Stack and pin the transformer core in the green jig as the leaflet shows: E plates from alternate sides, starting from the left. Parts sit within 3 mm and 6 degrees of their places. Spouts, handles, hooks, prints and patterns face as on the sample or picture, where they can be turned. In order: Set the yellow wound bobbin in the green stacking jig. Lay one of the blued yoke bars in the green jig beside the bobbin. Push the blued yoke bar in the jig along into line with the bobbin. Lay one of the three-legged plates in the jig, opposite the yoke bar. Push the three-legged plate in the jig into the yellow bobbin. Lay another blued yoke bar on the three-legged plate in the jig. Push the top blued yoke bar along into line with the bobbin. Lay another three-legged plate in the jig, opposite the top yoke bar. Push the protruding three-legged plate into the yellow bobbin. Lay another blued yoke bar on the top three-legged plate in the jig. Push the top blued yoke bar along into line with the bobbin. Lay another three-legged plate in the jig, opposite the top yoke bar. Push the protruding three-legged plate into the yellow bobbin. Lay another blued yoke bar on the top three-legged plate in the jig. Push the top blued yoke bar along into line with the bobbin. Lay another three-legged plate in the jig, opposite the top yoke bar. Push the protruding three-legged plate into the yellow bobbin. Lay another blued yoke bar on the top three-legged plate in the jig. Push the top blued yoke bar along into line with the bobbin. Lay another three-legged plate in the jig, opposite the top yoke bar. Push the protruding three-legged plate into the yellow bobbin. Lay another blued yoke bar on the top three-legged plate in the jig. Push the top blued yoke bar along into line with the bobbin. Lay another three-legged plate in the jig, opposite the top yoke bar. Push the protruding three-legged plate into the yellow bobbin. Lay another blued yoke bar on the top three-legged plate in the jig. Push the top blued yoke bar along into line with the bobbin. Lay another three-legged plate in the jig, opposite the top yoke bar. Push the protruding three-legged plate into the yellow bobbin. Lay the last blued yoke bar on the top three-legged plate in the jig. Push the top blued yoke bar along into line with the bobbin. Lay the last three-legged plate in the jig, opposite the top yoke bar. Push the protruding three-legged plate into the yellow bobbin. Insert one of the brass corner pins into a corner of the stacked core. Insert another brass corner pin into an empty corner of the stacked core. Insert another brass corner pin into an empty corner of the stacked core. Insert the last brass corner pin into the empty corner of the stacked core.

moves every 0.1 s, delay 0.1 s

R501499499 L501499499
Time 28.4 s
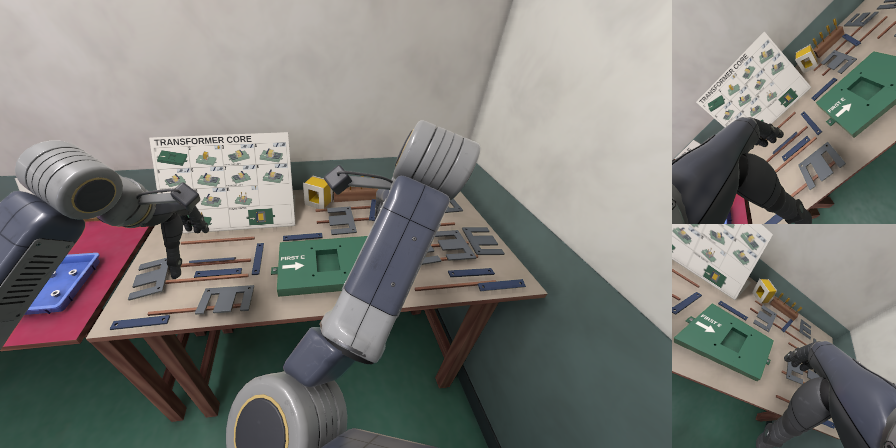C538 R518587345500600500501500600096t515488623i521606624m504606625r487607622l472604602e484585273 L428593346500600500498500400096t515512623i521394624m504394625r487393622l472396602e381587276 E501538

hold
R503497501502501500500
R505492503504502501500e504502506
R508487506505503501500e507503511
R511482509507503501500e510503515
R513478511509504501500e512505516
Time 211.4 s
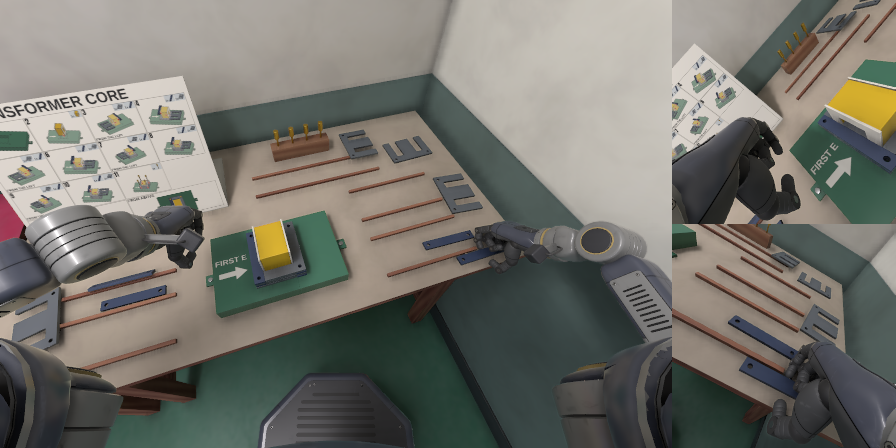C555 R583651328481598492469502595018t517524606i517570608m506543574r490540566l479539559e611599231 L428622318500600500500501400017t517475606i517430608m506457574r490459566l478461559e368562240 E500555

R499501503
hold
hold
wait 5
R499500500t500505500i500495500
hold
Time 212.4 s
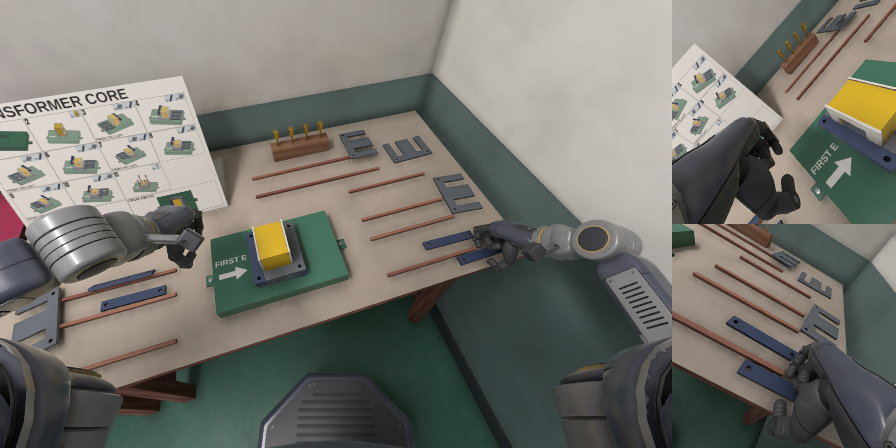C555 R582651329481598492469502595018t517524606i517570608m506543574r490540566l479539559e611599232 L428622318500600500500500400017t517475606i517430608m506457574r490459566l478461559e368562240 E500555

Ri500495500
Rt500502500i500495500
Ri500495500
Rt500502500i500495500
Rt500499500i500499500
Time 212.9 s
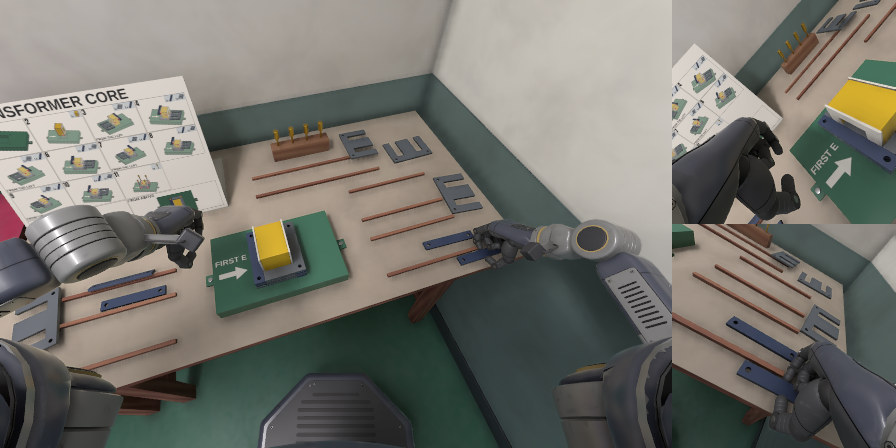C555 R582651329481598492469502595009t517529606i518562608m506543574r490540566l479539559e611599232 L428622318500600500500500400017t517475606i517430608m506457574r490459566l478461559e368562240 E500555

Rt500502498i500498498m500500499r500500499l500501499
Rt501505497i501495497m500500497r500500497l500500497
Rt501506498i501494497
R500499499t500506498i501493497m500500497r500500497l501500497
Rt500506498m500500497r500500497
Rm500500497l501501498
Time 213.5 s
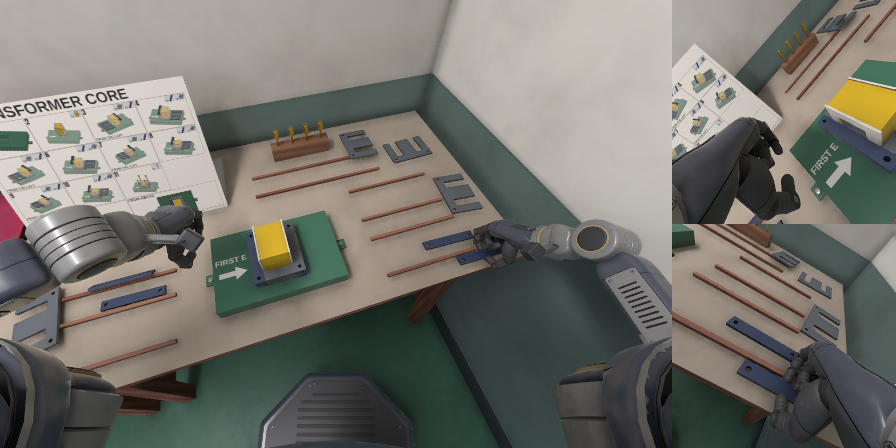C555 R582651329481598492469502595008t518530606i518562608m506543571r490540563l479539556e611599232 L428622318500600500500500400017t517475606i517430608m506457574r490459566l478461559e368562240 E500555

Rm500500497r500500497l500500498
R500499499
R500497499m500500497r500501497l500500498
R500494499
R500490499m500500497r500501498l500501498
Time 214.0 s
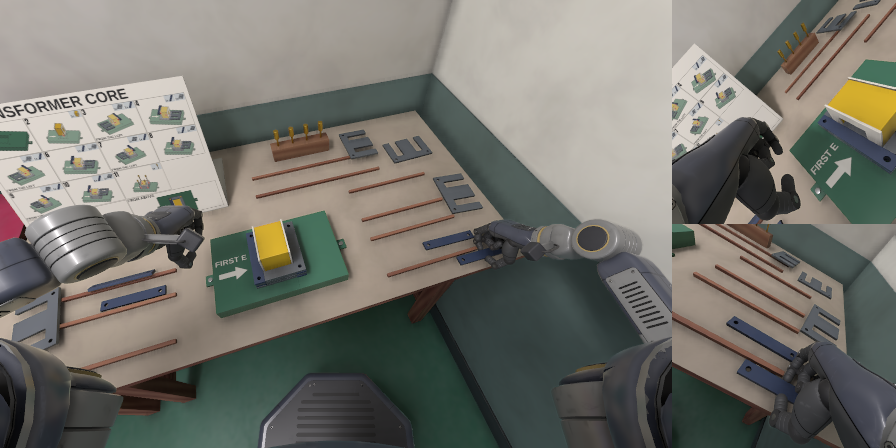C555 R582651329481598492469502595008t518530607i518562608m506543566r490541558l479540553e611599232 L428622318500600500500500400017t517475606i517430608m506457574r490459566l478461559e368562240 E500555

R500489499
R500488499
R500489500m500501499r499501499l500501499
R499492500
R499496499
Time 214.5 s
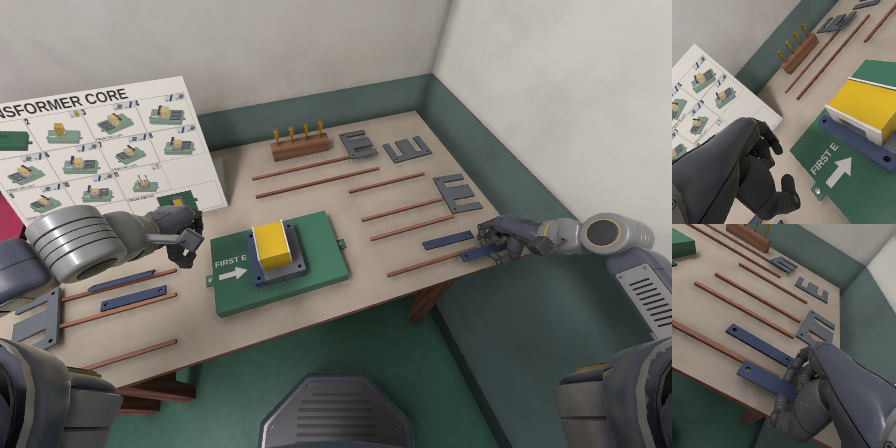C555 R582646329481598492469502595008t518530607i518562608m507544563r490542557l478541551e612597232 L428622318500600500500500400017t517475606i517430608m506457574r490459566l478461559e368562240 E500555

R500498499m500501499r500501499l500501500
hold
hold
hold
R491494506500496500500
R481489513500491500500
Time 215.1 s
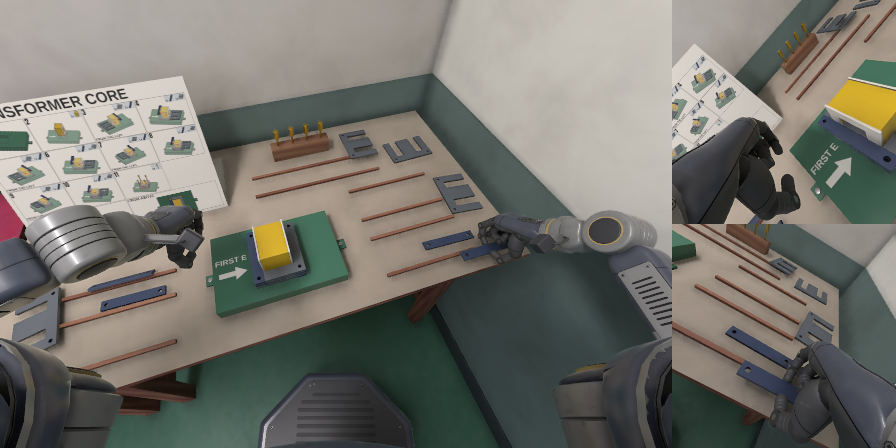C555 R582645329481598492468502595009t518530607i518562608m506545562r490543556l478542551e613596234 L428622318500600500500500400017t517475606i517430608m506457574r490459566l478461559e368562240 E500555

R472488518500487500500e507492534
R465489520500484500500e505491541
R461489520500482500500e501492544
R460490518500482500500e496494545
R460490516500482501500e493494544
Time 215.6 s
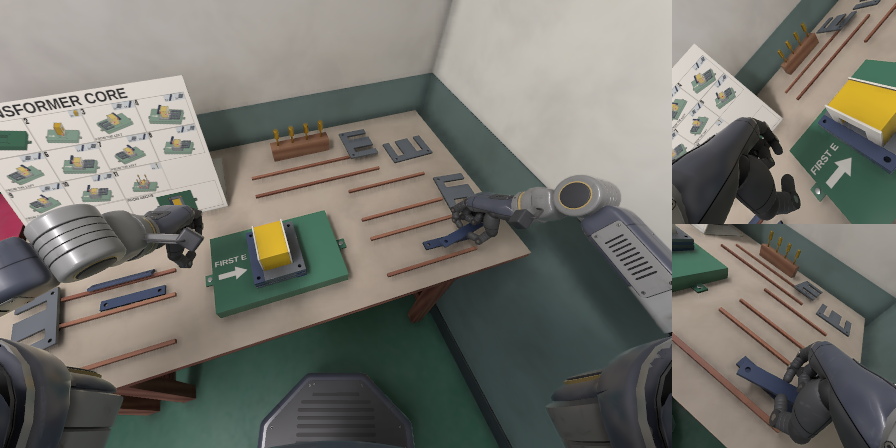C555 R564639339484598486443503582009t518530607i518562608m506545562r490543556l478542551e614592256 L428622318500600500500500400017t517475606i517430608m506457574r490459566l478461559e368561240 E500555

R459491514500482501500e490494543
R459491513500482500500e487494543
R458492511500482500500e484494542
R457493509500482501500e481494540
R457493508500482501500e478493539
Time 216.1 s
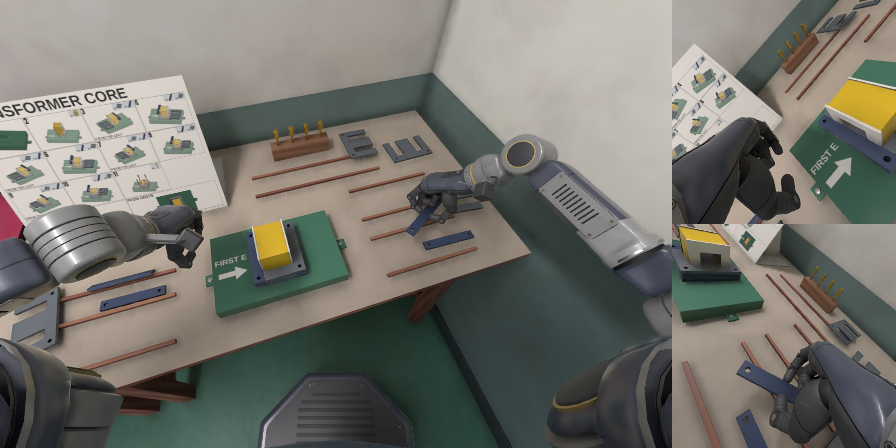C555 R542635347489597480418503558009t518530607i518562608m506545562r490543556l478542551e607588279 L428622318500600500500500400017t517475606i517430608m506457574r490459566l478461559e368561239 E500555

R457493506500482500500
R456494504500482500500
R456494503500482500500
R455494501500482500500e466492533
R454495499500482500500e464490531
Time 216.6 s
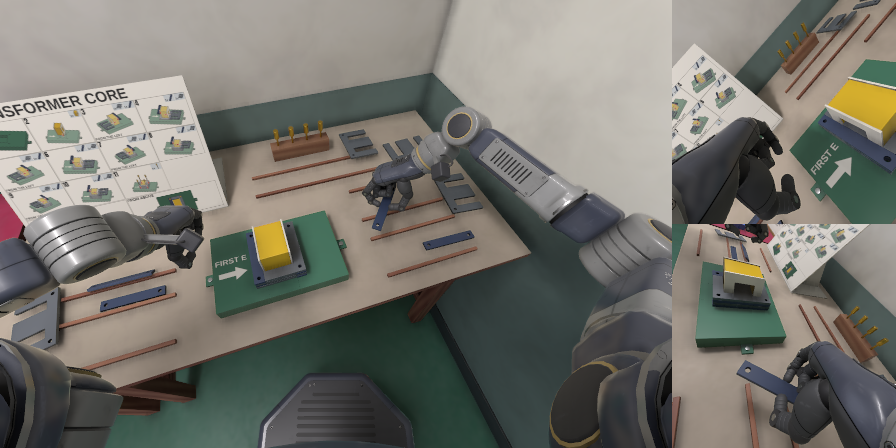C555 R518632350497597477404503527009t518530607i518562608m506545562r490543556l478542551e591585298 L428622318500600500500500400017t517475606i517430608m506457574r490459566l478461559e368562239 E500555

R454495498500482500500e460492529
R454496496499482500500e457493525
R453497493499482500500e454493522
R452498491500482500500e451493519
R452499489500483501500e450494515
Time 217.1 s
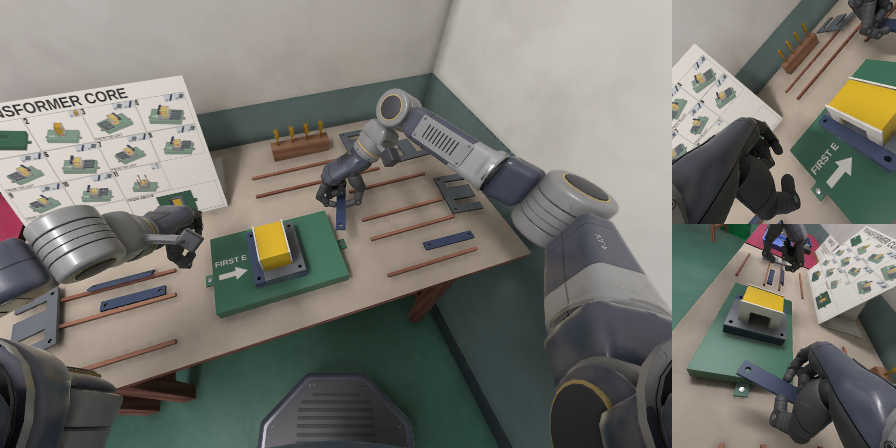C555 R493630348505597476400504492009t518530607i518562608m506545562r490543556l478542551e567581311 L428622318500600500500500400017t517475606i517430608m506457574r490459566l478461559e368561239 E500555

R456501487500485500500e452495510
R462504486500487500500e457496506
R471507487500490500500
R481508490500494500500
R491505494
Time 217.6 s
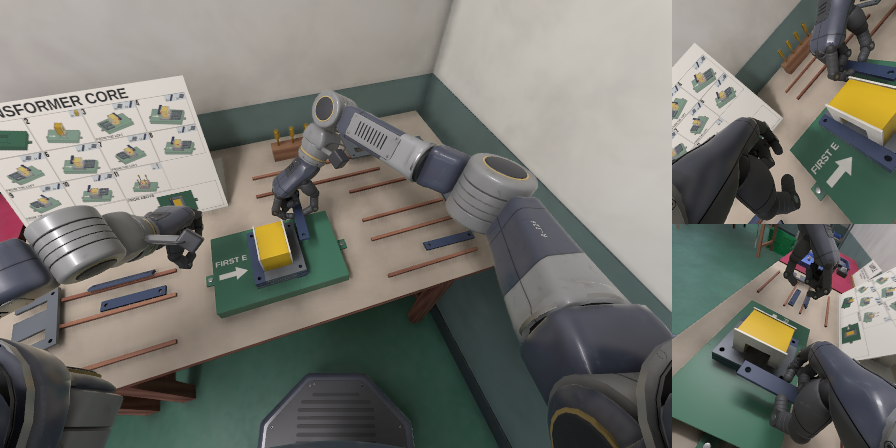C555 R473633342511597477405504468009t518530607i518562608m506545562r490543556l478542551e547580314 L428622318500600500500500400017t517475606i517430608m506457574r490459566l478461559e368562239 E500555

R499501497501499501500
hold
R501499499500500500500
hold
hold
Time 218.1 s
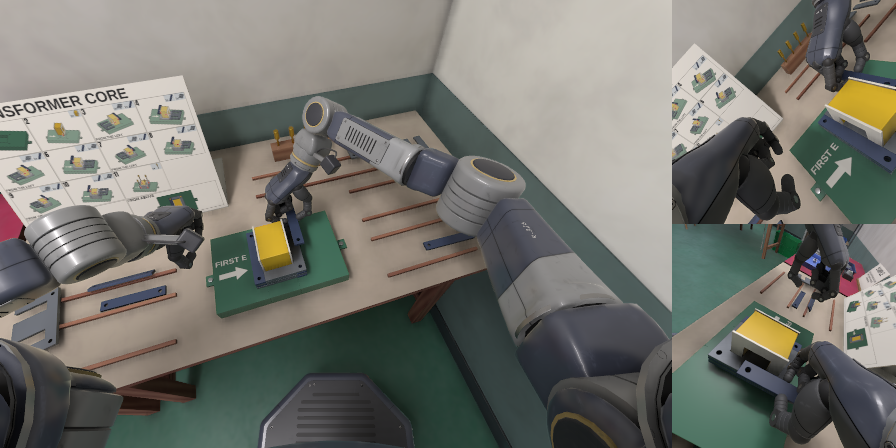C555 R471634341511597478406503466009t518530607i518562608m506545562r490543556l478542551e546580314 L428622318500600500500500400017t517475606i517430608m506457574r490459566l478461559e368562239 E500555

hold
hold
R502498499
R503498499
hold
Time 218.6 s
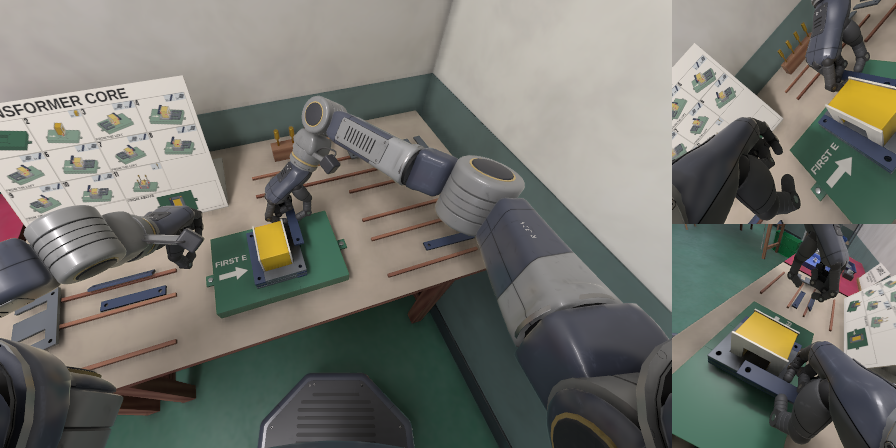C555 R471634341511597478406503466009t518530607i518562608m506545562r490543556l478542551e547580314 L428622318500600500500500400017t517475606i517430608m506457574r490459566l478461559e368562239 E500555

R501499499
Rt499506497
hold
R499501498500499501500
R496506497499498502500
R495508496499499502500
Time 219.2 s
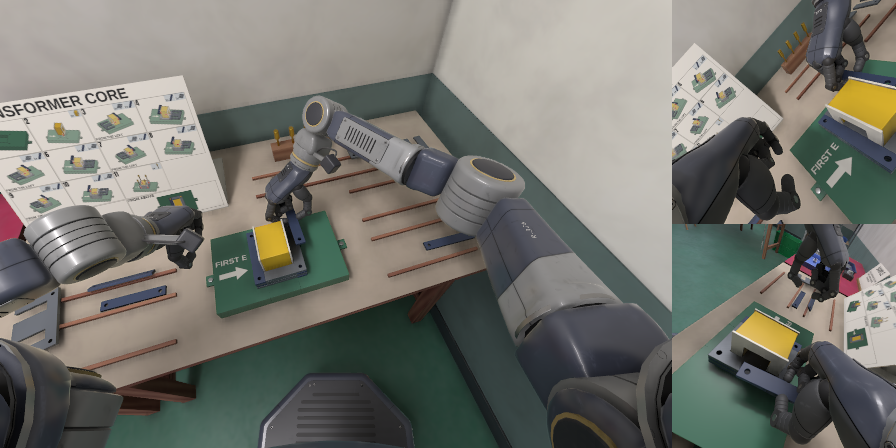C555 R471634341511597478406502465009t517530607i518562608m506545562r490543556l478542551e545581314 L428622318500600500500500400017t517475606i517430608m506457574r490459566l478461559e368562239 E500555

R497505497
R499503498500500501500
hold
R500500499
hold
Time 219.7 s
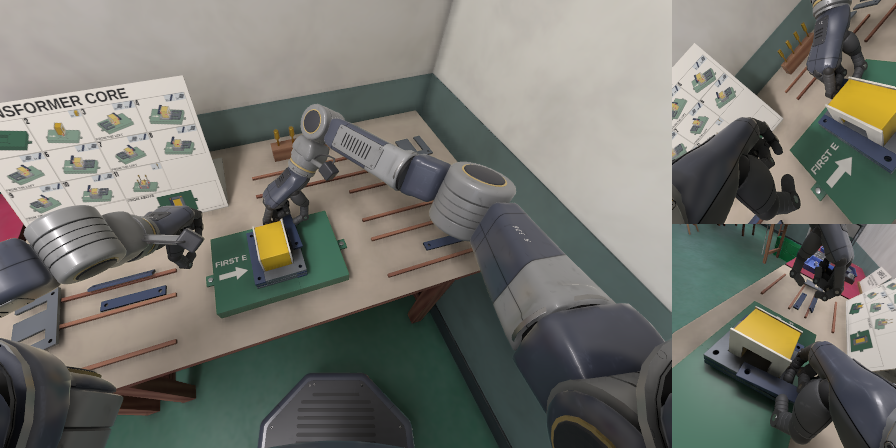C555 R469637340509597477406500465009t517530607i518562608m506545562r490543556l478542551e544582313 L428622318500600500500500400017t517475606i517430608m506457574r490459566l478461559e368562239 E500555

hold
R501500499
hold
hold
Rt500504498i501494498
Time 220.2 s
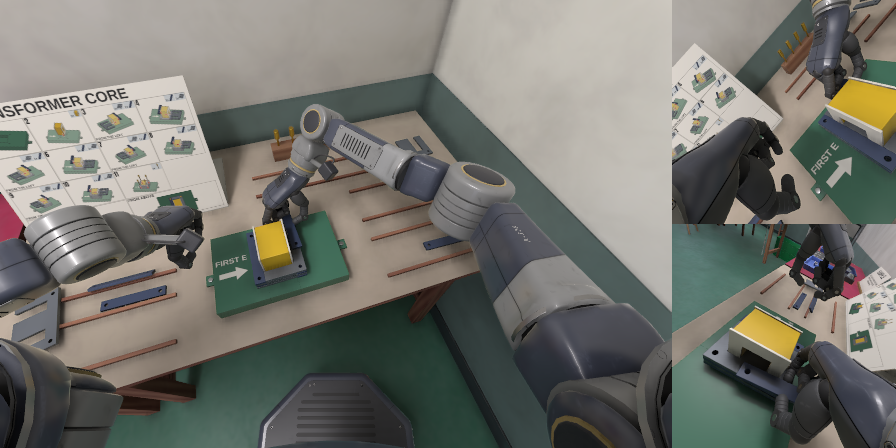C555 R469637340509597477406500465009t517530607i518563608m506545562r490543556l478542551e544582313 L428622318500600500500500400017t517475606i517430608m506457574r490459566l478461559e368562239 E500555

R501501499t500501499i500498499
Rt500499500i500501500
R501500499t500497501i500502500
R501499499t500496502i500503500
R501497499t499495500i499504500
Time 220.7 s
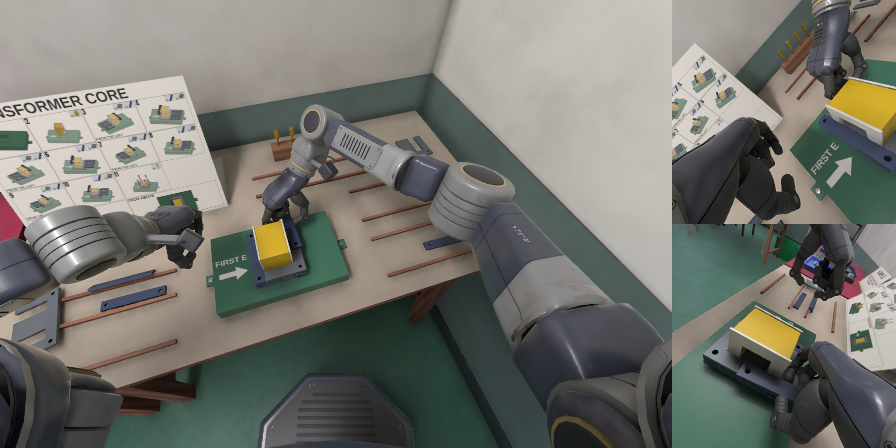C555 R469637340509597477406500465012t517528607i518565608m506545562r490543556l478542551e544582313 L428622318500600500500500400017t517475606i517430608m506457574r490459566l478461559e368562239 E500555

R501495499t500497499i499506499m500499505r500500503l501498503
R501493500501501500500i499503500m500498507r500499504l500499503
R502494508501507500500i500501500m500498508r500498507l501498505
R503495516502513501500m500500506r500499504l500499503
R504497520503517501500m500501504r500501503
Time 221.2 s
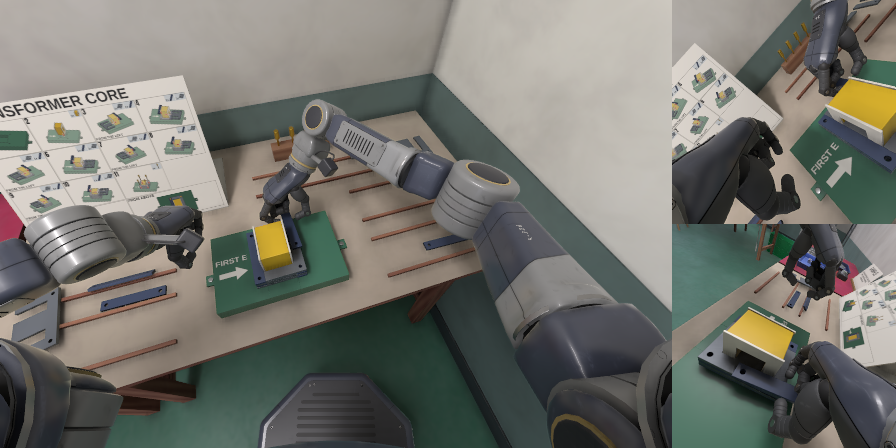C555 R469635344507597478403501475016t517525606i517569608m506543571r490541562l478540556e547582314 L428622318500600501500501400017t517475606i517430608m506457574r490459566l478461559e368562239 E500555

R504498521503516501500m500501503r500500502l500500502e511497501
R502498526502510501500r500500502
R501499529
R499503522r500499501l501500502
R500507513500500500500r500499501
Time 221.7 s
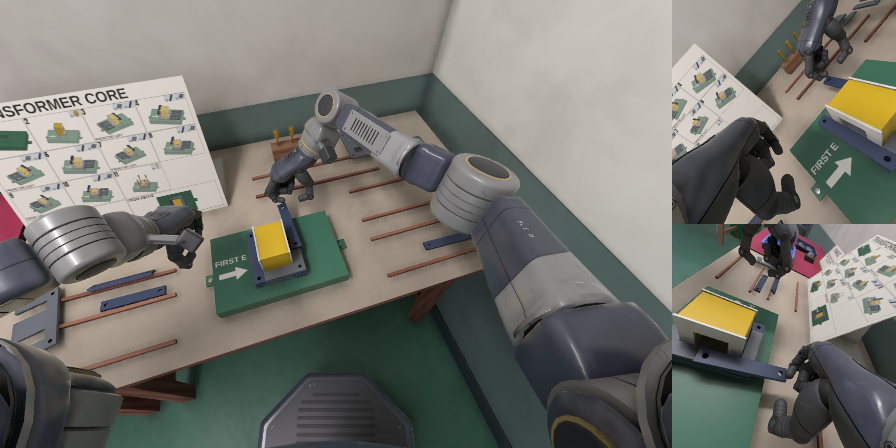C555 R469635358502598479401500490017t517525606i517569608m506544574r490541565l478540558e541579314 L428622318500600500500500400017t517475606i517430608m506457574r490459566l478461559e368562239 E500555

R501508504r500499501
R502508499
R504506494
R504502489
R506500485
